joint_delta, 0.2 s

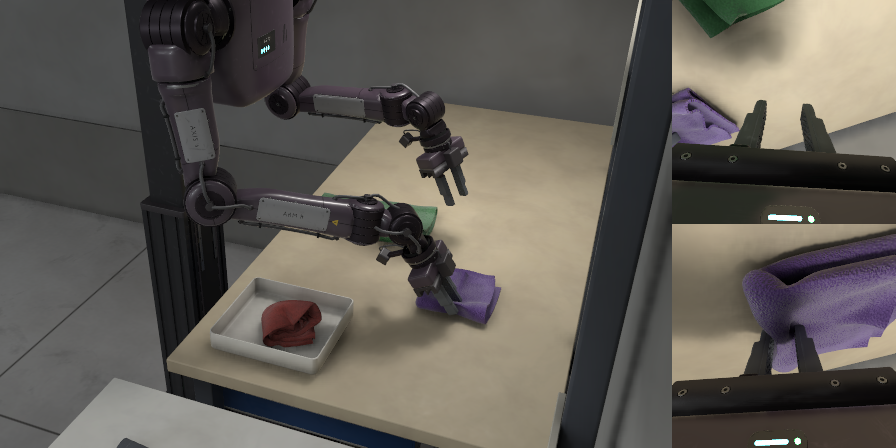R joints 6 6 -29 79 -1 -50 34, 540 -52 825, 50 15 -85, -1 99 17, 22. L joints -11 8 -4 111 -15 -76 -5, 469 214 923, 39 2 -92, 41 89 19, 36. Torso joints 873. Base. Camera 796 -1301 1737, -33 80 -50, 93 38 0

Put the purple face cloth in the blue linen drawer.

R500500503497495503499489 B500500500
